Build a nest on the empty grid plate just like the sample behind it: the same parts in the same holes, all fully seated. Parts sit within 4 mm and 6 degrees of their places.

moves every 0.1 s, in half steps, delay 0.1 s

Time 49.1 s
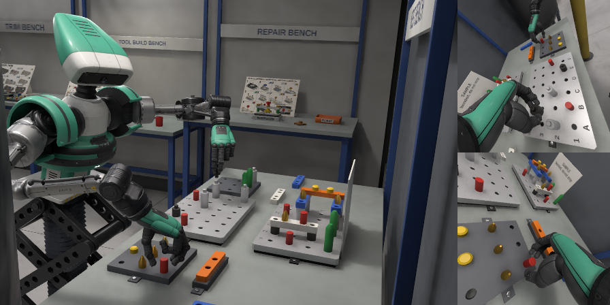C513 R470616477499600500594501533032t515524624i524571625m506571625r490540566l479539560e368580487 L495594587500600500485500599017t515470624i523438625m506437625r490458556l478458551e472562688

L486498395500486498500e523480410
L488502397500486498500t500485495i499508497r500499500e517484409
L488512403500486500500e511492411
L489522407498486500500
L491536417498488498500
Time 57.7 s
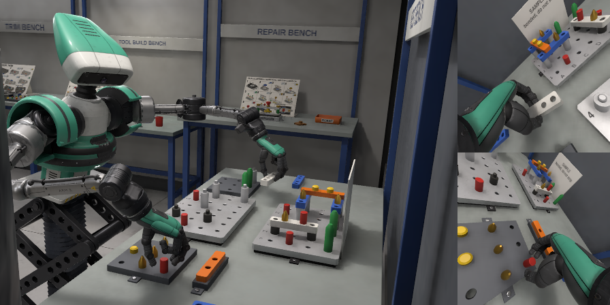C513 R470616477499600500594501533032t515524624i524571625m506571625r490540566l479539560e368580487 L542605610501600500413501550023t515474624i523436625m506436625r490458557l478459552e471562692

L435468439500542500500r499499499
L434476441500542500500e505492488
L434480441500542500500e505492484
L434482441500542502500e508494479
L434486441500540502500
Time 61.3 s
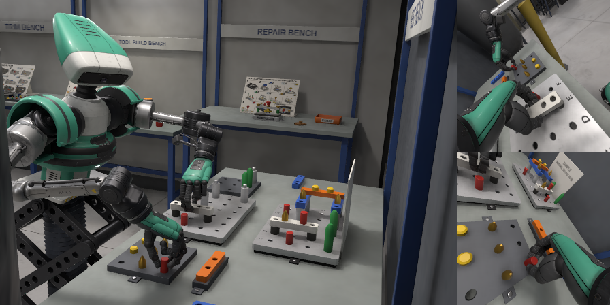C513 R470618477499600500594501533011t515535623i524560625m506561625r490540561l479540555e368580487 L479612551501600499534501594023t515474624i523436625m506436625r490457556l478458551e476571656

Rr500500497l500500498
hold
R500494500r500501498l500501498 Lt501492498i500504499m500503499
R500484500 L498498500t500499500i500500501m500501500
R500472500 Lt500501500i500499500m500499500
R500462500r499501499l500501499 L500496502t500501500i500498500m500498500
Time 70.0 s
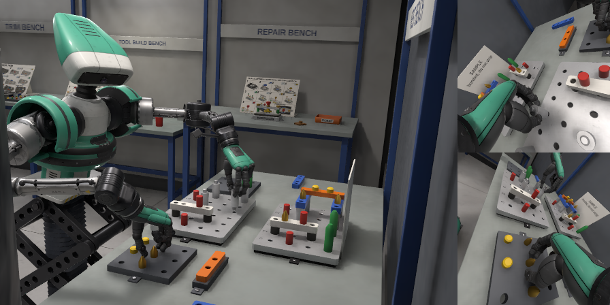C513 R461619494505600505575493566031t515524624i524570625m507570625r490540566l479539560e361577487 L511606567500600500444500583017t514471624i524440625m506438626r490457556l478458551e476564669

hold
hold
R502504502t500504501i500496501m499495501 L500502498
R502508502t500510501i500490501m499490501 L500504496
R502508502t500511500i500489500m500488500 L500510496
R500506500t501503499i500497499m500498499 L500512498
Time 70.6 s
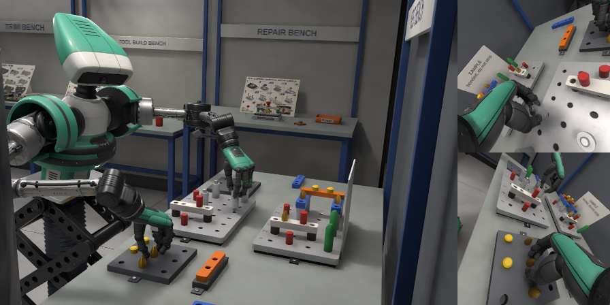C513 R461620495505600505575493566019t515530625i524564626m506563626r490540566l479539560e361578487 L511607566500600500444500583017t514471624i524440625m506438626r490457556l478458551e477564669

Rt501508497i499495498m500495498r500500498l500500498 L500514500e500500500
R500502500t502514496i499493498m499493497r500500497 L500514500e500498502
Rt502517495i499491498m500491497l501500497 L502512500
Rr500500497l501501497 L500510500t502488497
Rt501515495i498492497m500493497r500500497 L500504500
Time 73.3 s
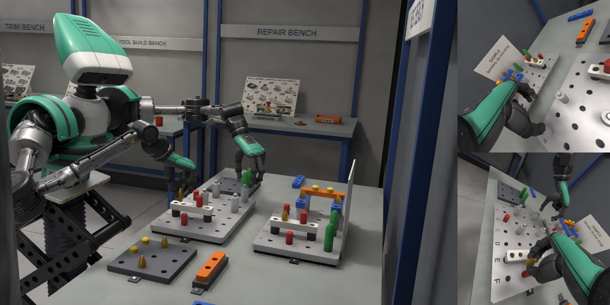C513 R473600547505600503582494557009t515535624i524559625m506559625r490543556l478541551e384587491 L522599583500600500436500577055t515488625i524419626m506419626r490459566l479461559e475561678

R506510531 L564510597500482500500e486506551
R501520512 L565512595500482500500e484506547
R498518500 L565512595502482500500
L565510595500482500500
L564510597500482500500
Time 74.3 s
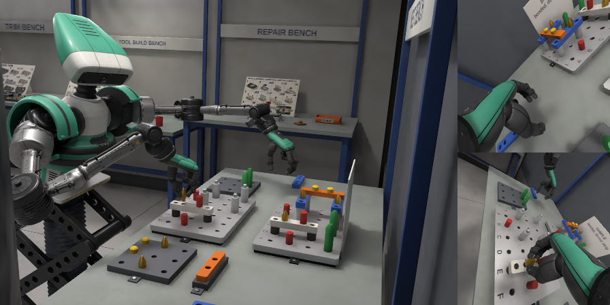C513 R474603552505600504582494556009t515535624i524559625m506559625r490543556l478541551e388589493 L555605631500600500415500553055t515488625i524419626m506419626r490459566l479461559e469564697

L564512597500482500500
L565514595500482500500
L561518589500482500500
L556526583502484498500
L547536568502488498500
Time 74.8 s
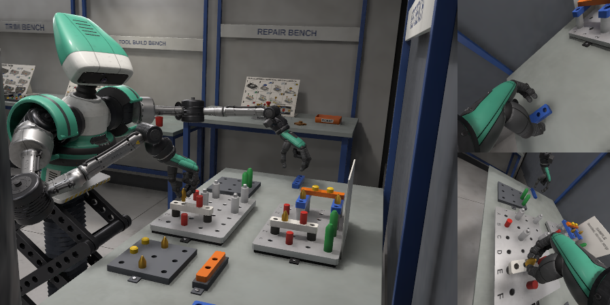C513 R474602552505600504582494556009t514534624i524559625m507559625r490543556l478542551e388589493 L571610657499600500407499538055t515488625i524419626m506419626r490459566l479461559e470565694

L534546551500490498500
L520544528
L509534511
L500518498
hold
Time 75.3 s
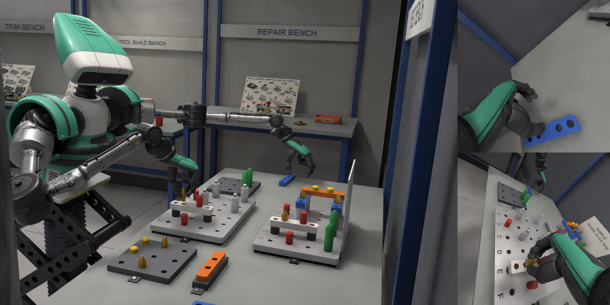C513 R474602552505600504582494556009t514534624i524559625m507559625r490543556l478542551e388589493 L576619664500600500406500534055t515488625i524419626m506419626r490459566l479461559e472569689

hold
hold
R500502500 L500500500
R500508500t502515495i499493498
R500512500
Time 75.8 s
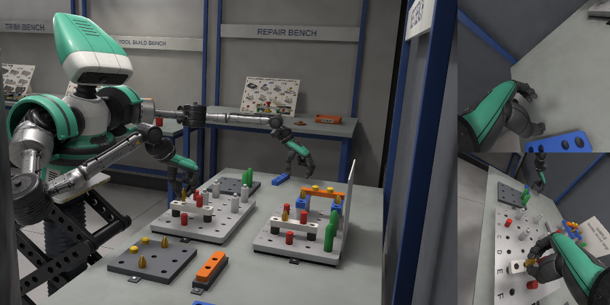C513 R474603552505600504582494556009t514534624i524559625m507559625r490543556l478542551e388589493 L576619664500600500406500534055t515488625i524419626m506419626r490459566l479461559e471569690

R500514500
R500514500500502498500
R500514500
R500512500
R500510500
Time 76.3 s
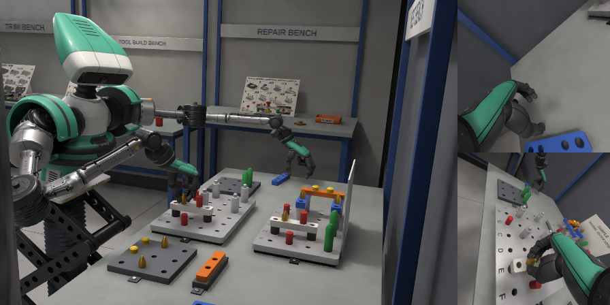C513 R474607552506600504583493556009t514535624i524559625m507559625r490543556l478542551e387590493 L576619664500600500406500534055t515488625i524419626m506419626r490459566l479461559e471569689

hold
hold
Rt501511497i499495498m499493497 L500484500
R500498500t500504499i500498499m500498499 L498472502
Rt500499500i500501500m500501500 L483474507500506500500e489486531
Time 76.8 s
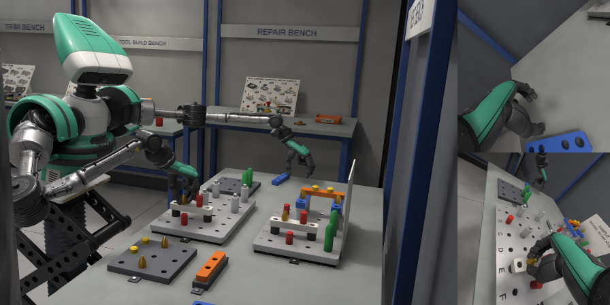C513 R474607552506600504583493556010t514534624i524559625m506559625r490543556l478542551e386591493 L576617664500600500406500534055t515488625i524419626m506419626r490459566l479461559e471569689

Rt500499500i500501500 L465492515500512500500
R498496502t500498500i500502500m500502500 L442504523500518500500
R498494502t500497500i500502500m500502500 L432504527500522500500
R498490500t500494500i500506500m500506500r500499501l500499501 L436504525500520500500
R500486500t501489500i499511500m500511500r500499502l500500503 L450504520500516502500
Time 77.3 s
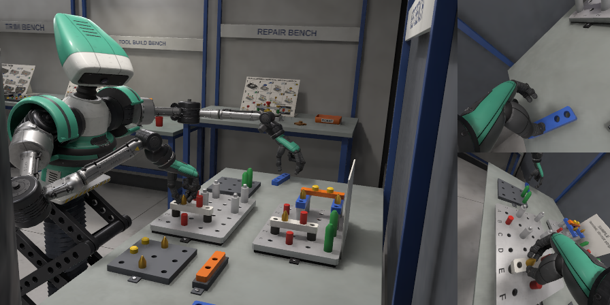C513 R474607552506600504583493556016t514531624i525562625m507562625r490543556l478542551e387591493 L565616668501600501411500545055t515488625i524419626m506419626r490459566l479461559e465568703

R500470498t501484500i499515500m500515500r500498506l500499504 L471512512
R502458494t500482500i499517500m500517500r500499504l501498506 L488518503500504502500
R509452469498506502500t500482500i500518500m500518500r500498506 L498516500
R517460439494514502500t500482500i500518500m500518500r500499505l500499502
R523476412490522501500t501485501i500518500m500518500l500500502
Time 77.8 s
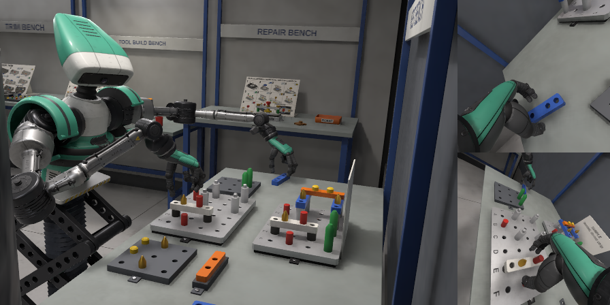C513 R475598549505600503584494554064t515508624i524586625m507586625r490540563l478540557e389589493 L560619670500600501414500550055t515488625i524419626m506419626r490459566l479461559e460569710

R526494398490524499500t500484499i500516499m500517500r500500502
R527506390490526501500t500489499r500500501
R529512388490526501500t500493498
R529514388488526501500l501499501
R529514390488526499500
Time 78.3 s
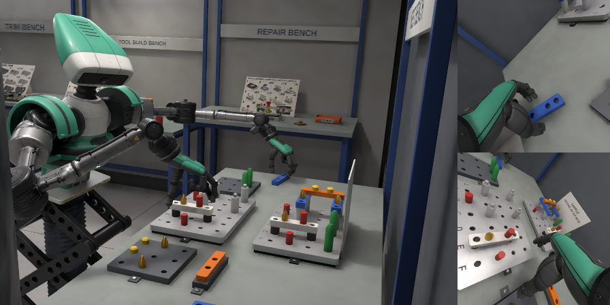C513 R482598522504600493594499535096t515489623i524606624m507606625r490540566l478540559e386584490 L560619670500600500414500550055t515488625i524419626m506419626r490459566l479461559e460569710

R529514390488526499500
R529514390488526499500
R529512390488528501500e510490501
R529512390486528501500e516490501
R531514390486526499500e522492504
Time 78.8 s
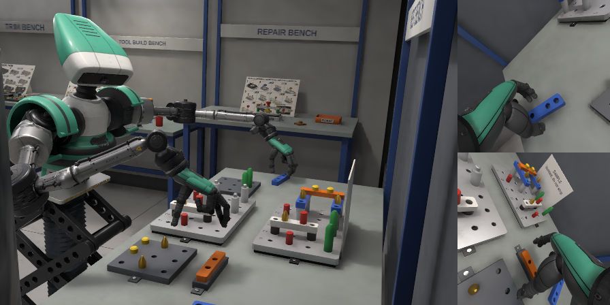C513 R490601491500598483599502510096t515488623i524606624m507606625r490540566l479539560e387582490 L560619670500600500414500550055t515488625i524419626m506419626r490459566l479461559e460569710

R531516390488526499500
R531512388488526499500
R531514390488526501500
R531514392486526499500
R531514392486526499500
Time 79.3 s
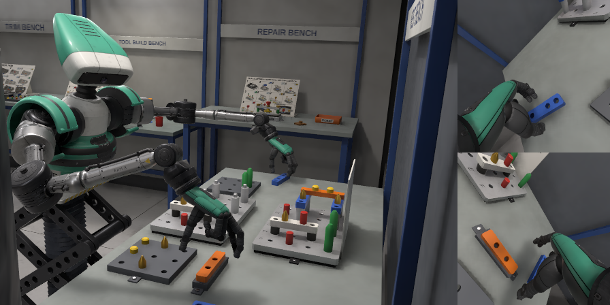C513 R497605463494597474599502487096t515488623i524606624m507606625r490540566l479539560e397581493 L560619670500600500414500550055t515488625i524419626m506419626r490459566l479461559e460569709

R528518396488524499500
R528526404488522499500
R524538422490518499500
R519546443490514499500
R511544469
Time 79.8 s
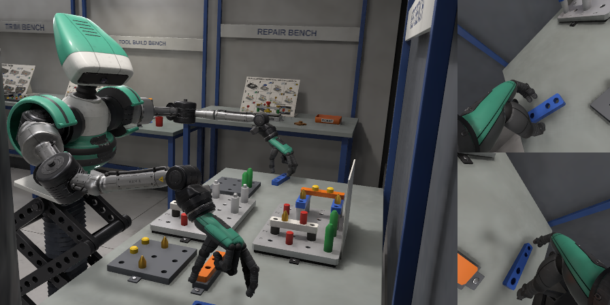C513 R503612443489595470596502471096t515488623i524606624m507606625r490540566l479539560e408577498 L560619670500600500414500550055t515488625i524419626m506419626r490459566l479461559e460569709

R505534488
R502518500
hold
hold
hold
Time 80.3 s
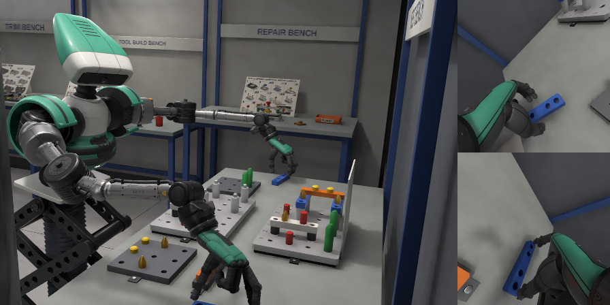C513 R504618440489594467595500469096t515488623i524606624m507606625r490540566l479539560e411578500 L560619670500600500414500550055t515488625i524419626m506419626r490459566l479461559e460569709

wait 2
Ri500501500
Rt500496499i499506498m500503499r500500502
Rt497488494i498512494m499510494r499502517l501498507
Rt501481488i498520486m498518488r496531545l498511534
Rt504481486i498519485m498518487r494571542l493549544
Rt505488490m498511491r497580521l490585516
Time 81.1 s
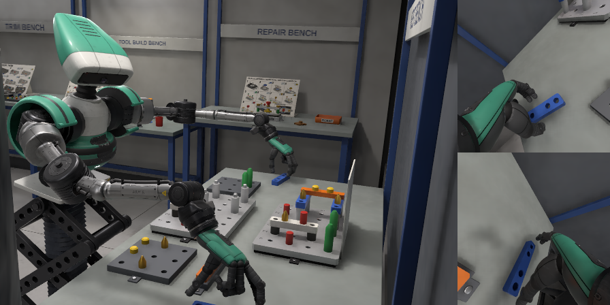C513 R504618440489594467595500469096t515472615i522621615m505620617r488553601l479540583e411578500 L560619670500600500414500550055t515488625i524419626m506419626r490459566l479461559e460569709

Rt500494494m499508493r501555497l490572492
Rl498536482
Rm500503498r502512493l501509491
Rl501505494
Rt500502502i500494505m500494506r500499503l502497503
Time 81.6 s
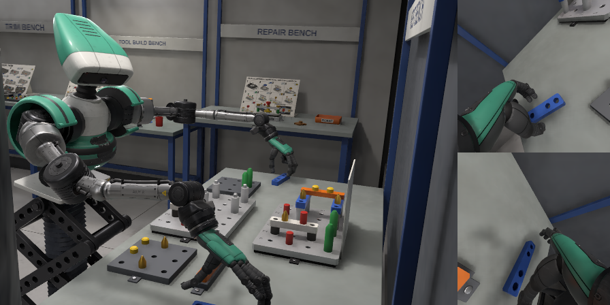C513 R504618440489594467595500469096t516463607i521630607m504630608r488627606l470622587e411578500 L560619670500600500414500550055t515488625i524419626m506419626r490459566l479461559e460569709

R498506500t499504503i500495504m500495504r500497504l501499501
R496516500m500496503r500497503
R494528500t499503502l500501499
R496534500
R498528500
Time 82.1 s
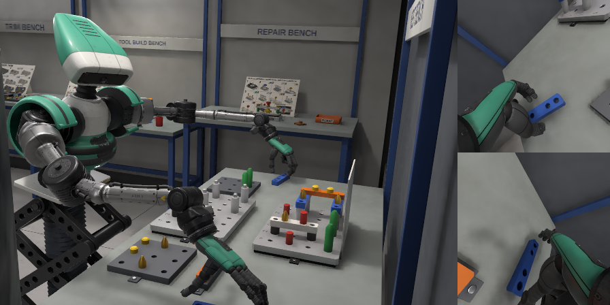C513 R503622440489594467595500469096t515467610i521625611m504625612r488626609l470622588e411580500 L560619670500600500414500550055t515488625i524419626m506419626r490459566l479461559e460569709

R500520500
hold
hold
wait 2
R500502500t500501501i500499501m500499501r500498501l501498502
Rt500507505i500493506m500493506r500493506l501493507
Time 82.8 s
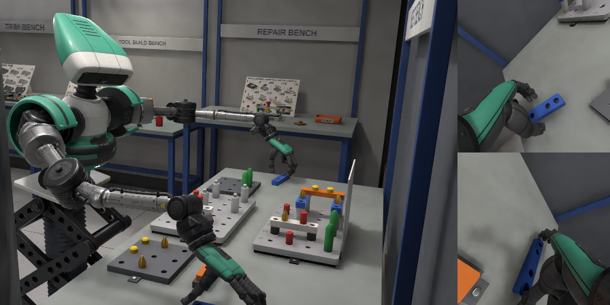C513 R503626440489594467595500469096t515468611i521625611m504625612r488626609l471622588e411581501 L560619670500600500414500550055t515488625i524419626m506419626r490459566l479461559e460569709

R500504500t500511508i500488509m500488509r500488509l501490509
Rt500511507i500491506m500492506r500493505l501496504
Rt501503503i500498501m500494504r500494503l500496504
Rt501500499i500494502m500500499r500496502l500496503
Rt501503500i500492503m500499499
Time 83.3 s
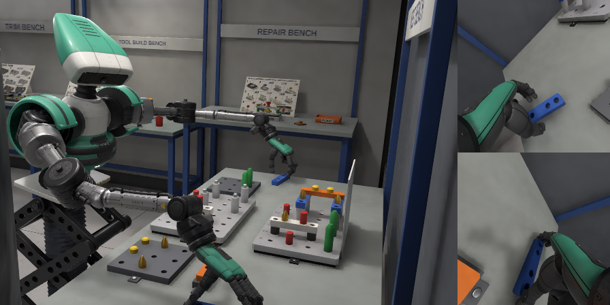C513 R503626440489594467595500469096t515473616i521619616m504617620r488615617l472613596e411581501 L560619670500600500414500550055t515488625i524419626m506419626r490459566l479461559e460569709

Rt500505501i500491504m500497500r500497502l500497502
Rt499509504i500491505m500495502r500497502l500497502
Ri500490505m500494502
Ri500488505
Rt499507502i500486506m500493502
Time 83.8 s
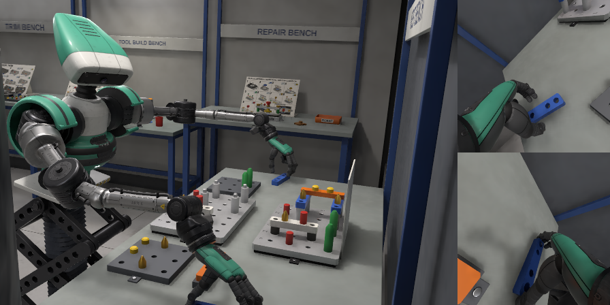C513 R503626440489594467595500469096t515477617i521619617m504617620r488610620l472607600e411582501 L560619670500600500414500550055t515488625i524419626m506419626r490459566l479461559e460569709

hold
R500498500t499508503i500486506
R500494500
R500480500
R498460500
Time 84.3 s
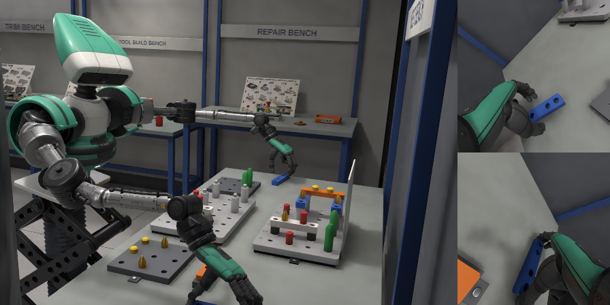C513 R503625440489594467595500469096t515477617i521618617m504616620r488610620l472607600e411581501 L560619670500600500414500550055t515488625i524419626m506419626r490459566l479461559e460569709

R499444518500494500500
R496438548500486500500t498508503m500493502e464496475
R494446578500476500500e450504472
R490458598502470500500e446510474
R489470609502468500500
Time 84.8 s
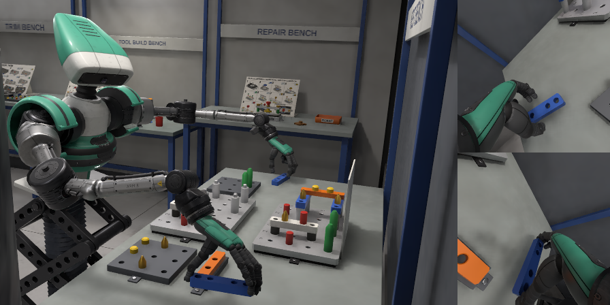C513 R502612453494594466599500483096t515476617i521618617m504616620r488610620l472607600e402581495 L560619670500600500414500550055t515488625i524419626m506419626r490459566l479461559e460568709

R489480615502466502500t498508502
R491482616502466502500
R491482616502466500500
R491482616502464500500t497505502i500487506m501493502
R491482614502464500500
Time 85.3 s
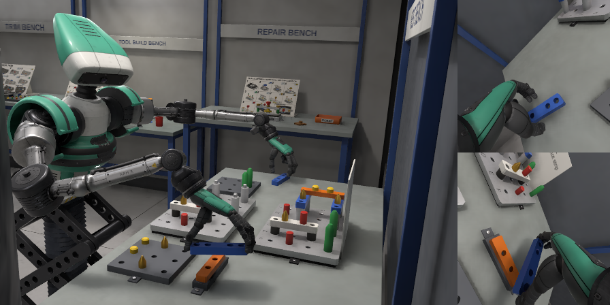C513 R500607478503594465600500509096t515478617i521619617m504616620r488610620l472607600e395583493 L560619670500600500414500550055t515488625i524419626m506419626r490459566l479461559e460569709

R491482614504464502500t497504501i500487505
R491482616504466502500t498505501e502500500
R491482616502466500500t499503500i499489504m500495501e506498502
R493480616502466500500m499493502
R491480616502464500500t499504501i499487506
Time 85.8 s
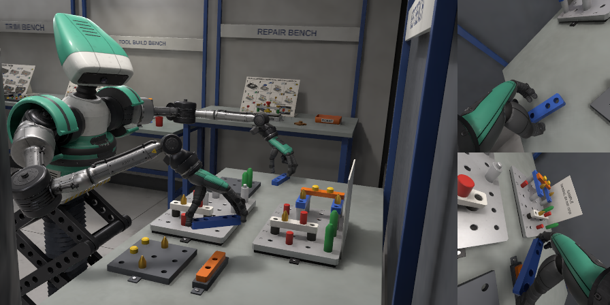C513 R498602509514594468591500540096t515477617i522619617m505617620r488610620l472607600e394584493 L560619670500600500414500550055t515488625i524419626m506419626r490459566l479461559e460568709

R491482614502464500500t499506502i499485506m500492502
R491484612500466500500
R491482612502466500500t498506502
R491480612502466500500t497505502i499486506
R491480612502466500500
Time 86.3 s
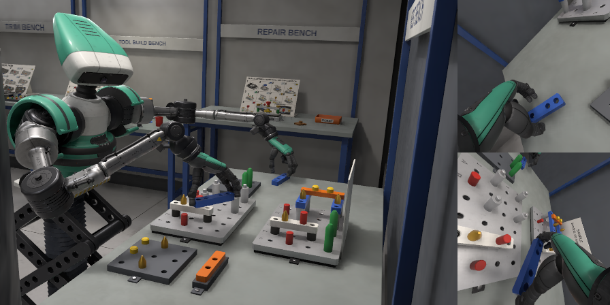C513 R496599535522594473577500564096t515478617i522618617m505616620r488610620l472607600e399586496 L560619670500600500414500550055t515488625i524419626m506419626r490459566l479461559e460569709

R491482612500466500500t498504501
R491482612500466500500
R493480612500466500500t499504501i499488505
R491484610500466500500t498502500m500493501
R491488608502466500500e549494536
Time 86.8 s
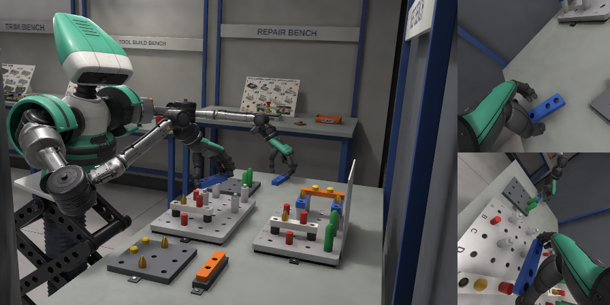C513 R494594563528594480555501583096t515477617i522619617m505616620r488610620l472607600e411587503 L560619670500600500414500550055t515488625i524419626m506419626r490459566l479461559e460569709

R492496604502468500500
R493510588502472500500t498503501i499487505m500493502
R495530564500480500500t498505502i499485506m500492502
R495540538500488500500t498506502
R497538518
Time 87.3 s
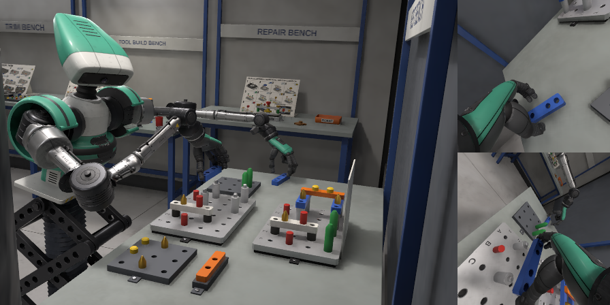C513 R493598585532594487534501594096t515477617i521618618m504616620r488610620l472607600e421588513 L560619670500600500414500550055t515488625i524419626m506419626r490459566l479461559e460569710

R498524504t498505501i499486505
R500512498502500500500t498504501
hold
hold
Ri500486506
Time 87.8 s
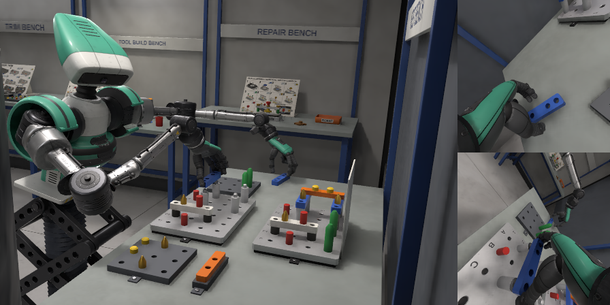C513 R493602586532594488533500594096t515477617i521618617m504616620r488610620l472607600e420590513 L560619670500600500414500550055t515488625i524419626m506419626r490459566l479461559e460569709

Rt497504501
R502500500500500502500
R504500500502500502500
R504502500502498502500
R502504498
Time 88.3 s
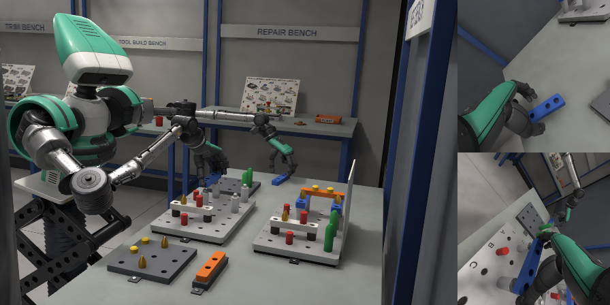C513 R493602586531594489533500594096t515477617i522618617m504616620r488610620l472607600e420590513 L560619670500600500414500550055t515488625i524419626m506419626r490459566l479461559e460569709

R500508500
R498512500t498503500
R498516500
R500514500
R500512500t498504501i499485506m500491502
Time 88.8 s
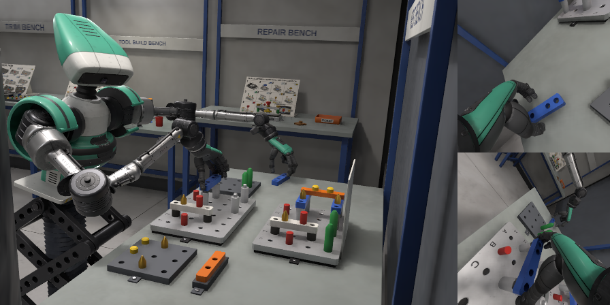C513 R493605586531595490533500595096t515477617i522618617m504616620r488610620l472607600e419591513 L560619670500600500414500550055t515488625i524419626m506419626r490459566l479461559e460569709

R500510500i499484506
hold
Rt497504501
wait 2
R500498500t500502501i500493503m500495501
R500496500t501500500i500500501m500500501
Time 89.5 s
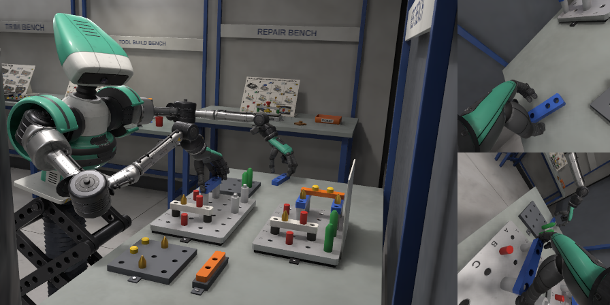C513 R494607586531595490533500595096t515478617i521618617m504616620r488610620l472607600e419592513 L560619670500600500414500550055t515488625i524419626m506419626r490459566l479461559e460569709

R500494500t499499499i500501499m500501499r500501499l500501499
R498494500t502498499i500500499m500501499r500502499l500502499
R498490500t501497498i500500499m500501498r500503498l500503498
R500486500t497497499i500502499m500502498r500504498l500503498
R500474500t497493494i500507494m500508493r500513491l499510491
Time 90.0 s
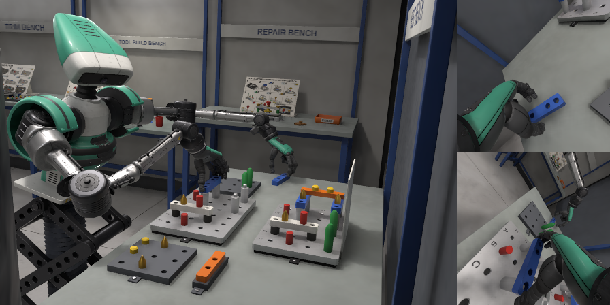C513 R493606586531595490533500595096t517475616i521621615m504618619r488611619l471610599e419592513 L560619670500600500414500550055t515488625i524419626m506419626r490459566l479461559e460569709

R500462500t499493495i500506494m500509493r500511492l499512490
R500460500
R500468500t500498497r500506495
R498482500t500499498m500500499l499504496
hold
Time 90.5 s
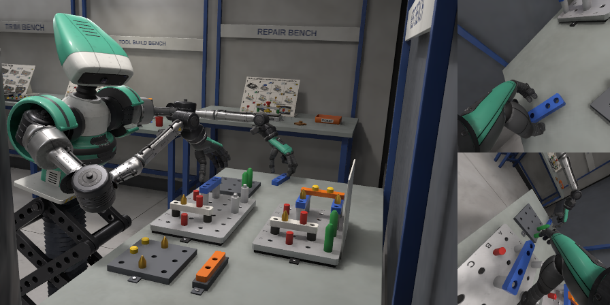C513 R494598586531595489533500595096t515467610i522627609m504628611r488624610l471620590e421588514 L560619670500600500414500550055t515488625i524419626m506419626r490459566l479461559e460569710

hold
Ri500499500
hold
Ri500499501
Rt500504505i500495506m500497503r500491504l500499501
Rt501511509i502490509m501491508r499455508l501479515
Rt499517511i502480513m502486511r501422485l505442515
Rt500517510i502486509m502484511r502428463l508423485
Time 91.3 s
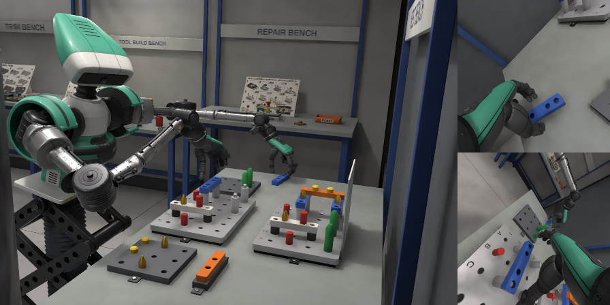C513 R493597586531595490533500595096t516471614i522622615m504624614r487612613l471616593e421588514 L560619670500600500414500550055t515488625i524419626m506419626r490459566l479461559e460569709

Rt501511506i501489506m501487507r503460454l507441456
Rr501489471l503478459
Rt500502501l501498483
Rt499501500r500500497l501500498
R500490500t499506501i500495501m500494500r501500499l500500497
